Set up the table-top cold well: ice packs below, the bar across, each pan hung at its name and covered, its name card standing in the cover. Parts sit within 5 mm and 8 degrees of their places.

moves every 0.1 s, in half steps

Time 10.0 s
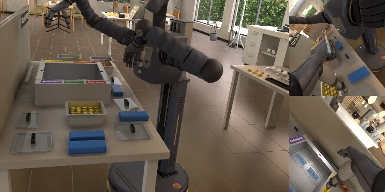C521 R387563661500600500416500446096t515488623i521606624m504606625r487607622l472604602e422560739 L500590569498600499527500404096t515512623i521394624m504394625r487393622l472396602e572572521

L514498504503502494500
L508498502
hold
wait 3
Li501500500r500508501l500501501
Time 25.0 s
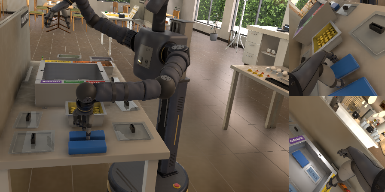C521 R386563661500600500416500446096t515488623i521606624m504606625r487607622l472604602e422560739 L457646510503599488526488404066t515494624i524413626m506413626r490460566l479460559e529594523

hold
hold
L500502500t500496500i500503500m500504500
Lt500495500i500504500m500505500
L500502500i500504500m500505500
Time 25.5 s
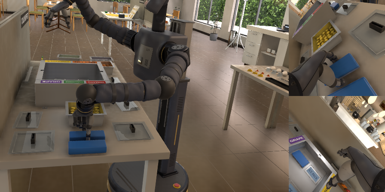C521 R386563661500600500416500446096t515488623i521606624m504606625r487607622l472604602e422560739 L457647510503599488526488404061t515491625i524415626m506416626r490460566l479460559e529594523

Lt500496500i500504500m500505500
Lt500496500i500505500m500505500
Lt500496500i500505500m500505500
Lt500501500i500505500m500500499
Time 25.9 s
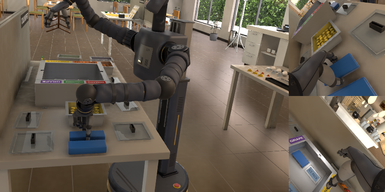C521 R386563661500600500416500446096t515488623i521606624m504606625r487607622l472604602e422560739 L457647510503599488526488404053t515488625i524420626m506420626r490460566l479460559e529594523

Lt500496500i500501500m500502499
Lt500488499i499503500m500505499r500500498l500500498
L500496500t501481498i499506499m500508499r500500497
L500478500i499507499l501500497
L499454503t501482498i499510499m500511498r500500497
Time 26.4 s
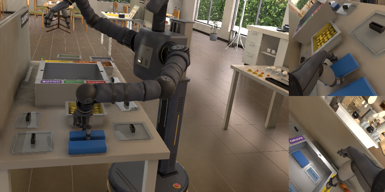C521 R386563661500600500416500446096t515488623i521606624m504606625r487607622l472604602e422560739 L457646510503599488526488404051t515486625i524420626m506420625r490460563l479460557e529594523

L499422514500496500500t501483497r500500497l501499498
L495400532500490500500t501482497l500500498e513462491
L488400561500478500500r500500497l500500498e522466490
L480414590502466499500e527474492
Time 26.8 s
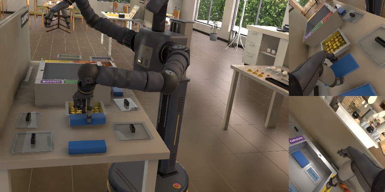C521 R386563661500600500416500446096t515488623i521606624m504606625r487607622l472604602e422560739 L456627517504599488534487407051t515487625i523421626m507421626r490460560l479460554e532587521

L475434609502458499500r500499497l500499498e524480494
L475448618502456499500
L473462623503454501500
L473468626503452501500r500499498l500499499
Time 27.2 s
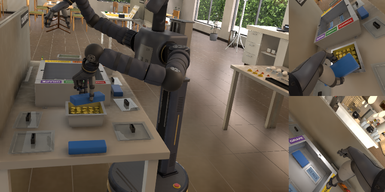C521 R386563661500600500416500446096t515488623i521606624m504606625r487607622l472604602e422560739 L451616542508599490561488422050t516487624i523421626m507421626r490459557l478459552e535584520

L473474626503452501500
L474478628503452501500
L474482628501452502500r499498499l500500499e451474510
L473484631501452502500
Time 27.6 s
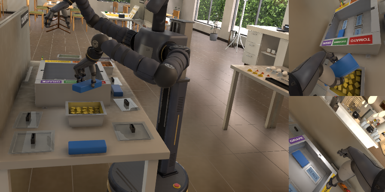C521 R386563661500600500416500446096t515488623i521606624m504606625r487607622l472604602e422560739 L445611569509599494585489448050t516487624i523421626m507421626r490458556l478458551e528580522

L473486631503450501500
L472488629503450501500
L474490628501450502500
L474492630501450502500
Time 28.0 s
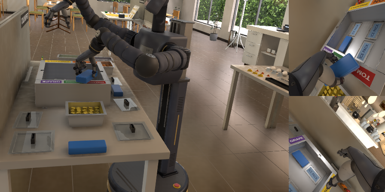C521 R386563661500600500416500446096t515488623i521606624m504606625r487607622l472604602e422560739 L439609597510600498598490481050t516487624i523421626m507421626r489457555l478458551e508574531

L474496630501450502500
L474504628501452502500
L476520615501456502500
L480540597501462502500
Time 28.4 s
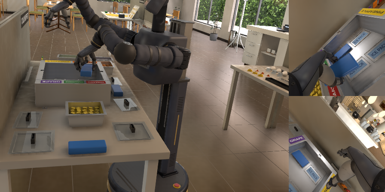C521 R386563661500600500416500446096t515488623i521606624m504606625r487607622l472604602e422560739 L434610624509600501598491516050t516487624i523421626m507421626r489457555l478458551e485569552

L489566556500478500500e458518557
L498584517
L502588499
L503582496
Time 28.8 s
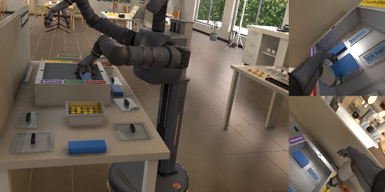C521 R386563661500600500416500446096t515488623i521606624m504606625r487607622l472604602e422560739 L433627631509600502596491525050t516487624i523421626m507421626r489457555l478458551e479575560

L500562500
L500540500
L500518500
L502508499
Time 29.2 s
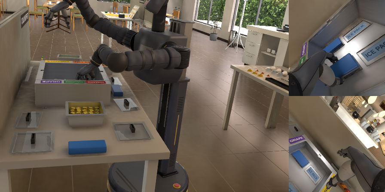C521 R386563661500600500416500446096t515488623i521606624m504606625r487607622l472604602e422560739 L432637631508600502596491525050t516487624i523421626m507421626r489457555l478458551e479581559

hold
hold
hold
L502502499501498502500
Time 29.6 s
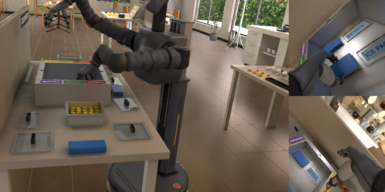C521 R386563661500600500416500446096t515488623i521606624m504606625r487607622l472604602e422560739 L432637631508600502596491525050t516487624i523421626m507421626r489457555l478458551e479582560

L503510496t500482497i500509498m499510497
L503516496
L501516497
L500514500
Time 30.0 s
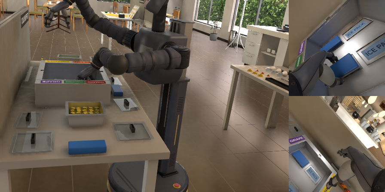C521 R386563661500600500416500446096t515488623i521606624m504606625r487607622l472604602e422560739 L433641631508600503596492526050t515487624i524422625m506422625r489457555l478458551e480584559

L500512500e500500500
hold
L500500500498500501500
hold
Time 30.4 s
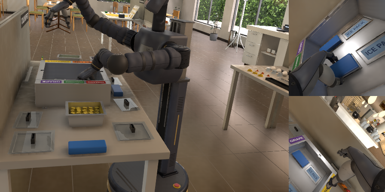C521 R387563661500600500416500446096t515488623i521606624m504606625r487607622l472604602e422560739 L433642631507600502596492526050t515487624i524422625m506422625r489457555l478458551e479584559

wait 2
Ri501500500r500492501l500499501
Ri502500500m501500500r500462496l502480507
Rm502500500r502437471l505448498
Rm502500500r502448450l507438471
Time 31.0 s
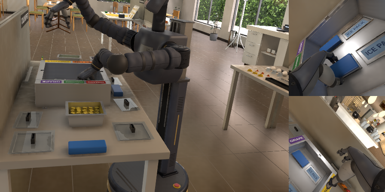C521 R386563661500600500416500446096t515488623i523605624m505606625r488565615l474579609e422560739 L433642631507600502596493526050t515487624i524422625m506422625r489457555l478458551e479584560

Ri501500500r502475452l505460452
Rr501496474l502487464
Rl500500483
hold
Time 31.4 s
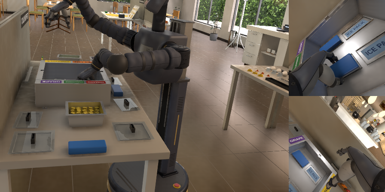C521 R386563661500600500416500446096t515488623i524605624m506606625r490540568l478538563e422560739 L433642631507600502596492526050t515487624i524422625m506422625r489457555l478458551e479584560

R506508506500498500500t500508501i500489501m500492500r500500498l500501497 Lt500490499i500504500m500505499
R516520517500494500500t500512501i500485501m500488500 Lt500499500i500501500m500501500
R530542534500490500500t500512501i500487500m500488500 L500498500t500501500i500498500m500498500
R542564552500484500500t500511500i500496500m500488500 Lt500502500i500497500m500497500
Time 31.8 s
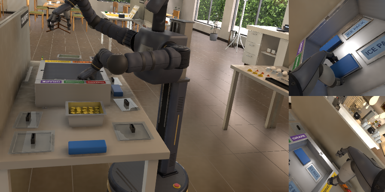C521 R390567665500600500418500443079t515499624i524591625m506595625r490540566l478539560e425563744 L433642631507600502596492526053t515490624i524421625m506422625r489457555l478458551e479584560

R553578565500480500500t500506500i500496500m500495500 Lt500503500i500496500m500495500
R558584569500478500500t500504500m500495500 L501498502t500506500i500493500m500492500r500501502l500501501
R555580564499480498500t500505500i500496500m500498500 L503488501t500504500r501503504l501502505
R547568554499484498500t500501500i500499500 L502470499t500502500r500501505l501501504
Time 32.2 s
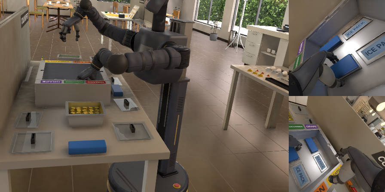C521 R401585679500600500427500431066t515506624i524587625m506588625r490540566l478539560e441575762 L433641631507600502596492526065t515494624i524414625m506414625r490458558l478460552e479583559

R536552542500488500500 L501448497r500503505l501502504
R524536528502490499500t500499500i500501500 L499428498t500499500r500501506l501501504
R513520516 L500416500l501500504e499450503
Re509508504 L500412500m500500501e501448502
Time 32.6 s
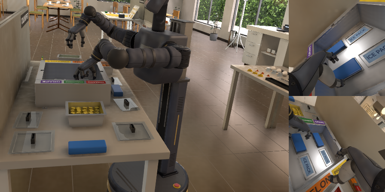C521 R407593686500600500432500426066t515506624i524587625m506588625r490540566l478539560e453579769 L433627631507600502596493526066t515494624i524413625m506413625r490460565l479461558e479576559

L500414500r500500501e502454504
L500420500r500500501l500500501e504458503
L500434500e504462503
L502454499
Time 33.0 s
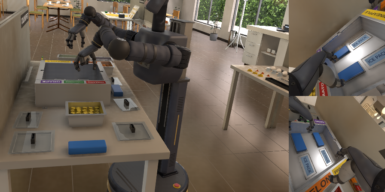C521 R407593686500600500432500426066t515506624i524587625m506588625r490540566l478539560e452580769 L433610631507600502596493526066t515494624i524413625m506413626r490460566l479461560e480566560

L500474500
L500490500
hold
hold
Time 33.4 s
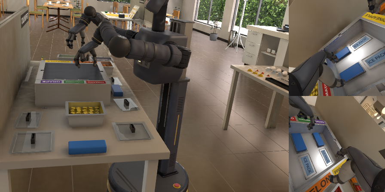C521 R407593686500600500432500426066t515506624i524587625m506588625r490540566l478539560e452580769 L433607631507600502596493526066t515494624i524413625m506413626r490460566l479461560e480564560

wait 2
B500500501
B501500509
B504500524
R501500497500498500500 B506500541
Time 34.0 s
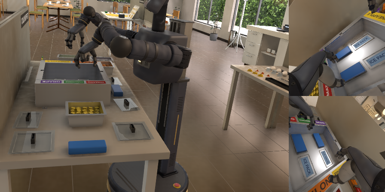C521 R406593682500600500435500424066t515506624i524587625m506588625r490540566l478539560e448580766 L433607628507600502596493529066t515494624i524413625m506413626r490460566l479461560e483565558

R499500494 L499500494 B508500555
R499500494 B509501564
B510501569
L502500499 B510501569
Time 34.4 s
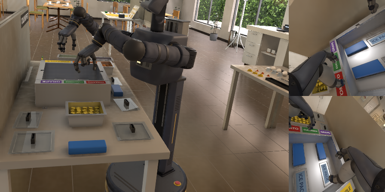C521 R401593655500600500450500413066t515506624i524587625m506588625r490540566l478539560e427580746 L437607607507600503589492546066t515494624i524413625m506413626r490460566l479461560e499564548

B509501563
B508500554
B506500541
B504500525
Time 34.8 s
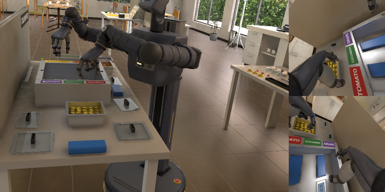C521 R400593630500600500465500406066t515506624i524587625m506588625r490540566l478539560e411580725 L444607589506600505580492559066t515494624i524413625m506413626r490460566l479461560e515565541

R500500504 B501500509
L498498505
L498498505500500500500
hold
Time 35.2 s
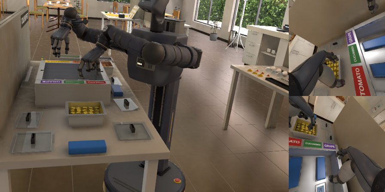C521 R400593629500600500467500406066t515506624i524587625m506588625r490540566l478539560e410580723 L445607588506600505579492561066t515494624i524413625m506413626r490460566l479461560e516565541

hold
L506504477500492500500
L510510451498484501500
L514518417498472501500
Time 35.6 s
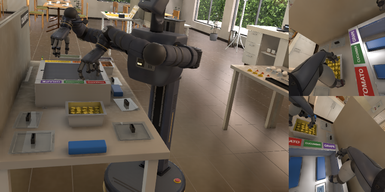C521 R400593629500600500467500406066t515506624i524587625m506588625r490540566l478539560e410580723 L446608583506600505576493565066t515494624i524413625m506413626r490460566l479461560e518565539

L518524390499462503500
L522528372499456503500
L525530369496454502500e553512472
L525532369496454500500
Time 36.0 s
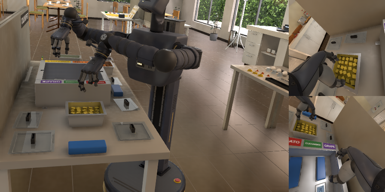C521 R400593629500600500467500406066t515506624i524587625m506588625r490540566l478539560e410580723 L450614558502600505552494585066t515494624i524413625m506413626r490460566l479461560e529569532

L523532370496454500500
L522532368496454502500
L522534368496456502500
L523536370496456500500e519512492
